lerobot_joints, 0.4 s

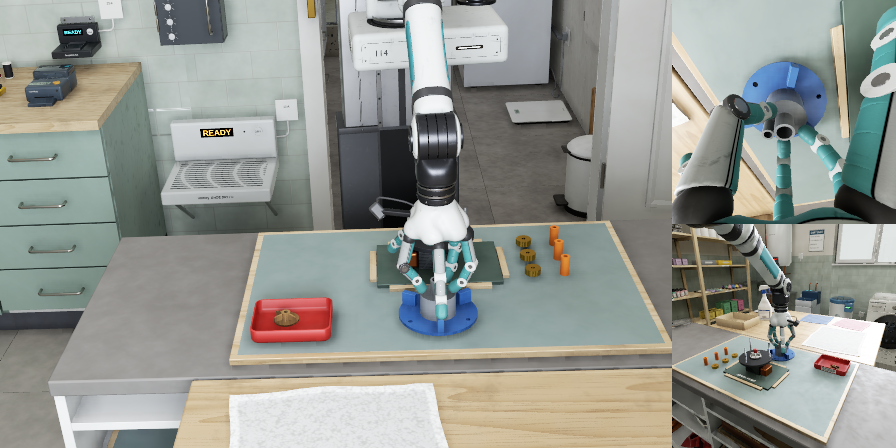R joints 1 66 61 0 52 -105, 746 -15 78, 0 0 -100, -24 97 0, 36, tips 0 -26 146, 113 -37 129, 16 21 147, -15 21 146, -112 -37 129. Torso joints 834. Base. Camera 2062 -191 849, -90 1 -44, 4 100 -6
{"j1.pos": 1.4, "j2.pos": 66.4, "j3.pos": 61.1, "j4.pos": 0.2, "j5.pos": 52.4, "j6.pos": -105.2, "grip.pos": 23, "thumb_x.pos": 0.0, "thumb_y.pos": -26.1, "thumb_z.pos": 146.5, "index_x.pos": 112.7, "index_y.pos": -36.7, "index_z.pos": 128.9, "middle_x.pos": 15.5, "middle_y.pos": 20.8, "middle_z.pos": 146.7, "ring_x.pos": -15.5, "ring_y.pos": 20.8, "ring_z.pos": 146.4, "little_x.pos": -112.4, "little_y.pos": -37.0, "little_z.pos": 129.4, "t1.pos": 834.5, "forward.pos": 0.0, "left.pos": 0.0, "turn_left.pos": 0.0}

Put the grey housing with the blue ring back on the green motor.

{"j1.pos": 1.4, "j2.pos": 66.2, "j3.pos": 61.5, "j4.pos": 0.2, "j5.pos": 52.2, "j6.pos": -105.2, "grip.pos": 16, "thumb_x.pos": 0.0, "thumb_y.pos": -19.8, "thumb_z.pos": 146.5, "index_x.pos": 112.2, "index_y.pos": -36.5, "index_z.pos": 129.6, "middle_x.pos": 11.7, "middle_y.pos": 15.7, "middle_z.pos": 146.8, "ring_x.pos": -12.5, "ring_y.pos": 16.8, "ring_z.pos": 146.4, "little_x.pos": -111.7, "little_y.pos": -36.6, "little_z.pos": 130.0, "t1.pos": 834.5, "forward.pos": -0.1, "left.pos": 0.1, "turn_left.pos": 0.0}
